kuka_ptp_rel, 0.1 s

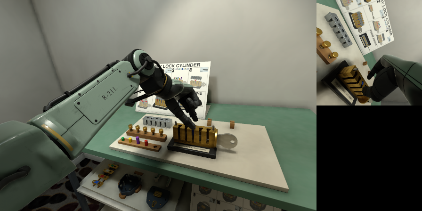R joints -22 -12 118 -26 -62 -9, 517 73 120, 27 -45 -85, 91 41 7, 14, tips 20 33 148, 21 79 150, 8 53 80, -13 49 72. Torso joints 772. Camera 155 -201 358, 58 73 -36, 75 -65 -10

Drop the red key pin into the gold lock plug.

PTP_REL {A1 -1.67, A2 -0.40, A3 1.60, A4 -0.94, A5 -1.78, A6 0.97}
GRIP(19.8)
SET_index({index_x -0.6, index_y 1.0, index_z 0.0})
SET_middle({middle_x 0.0, middle_y 1.5, middle_z 1.6})
SET_ring({ring_x 0.0, ring_y 0.2, ring_z 1.4})
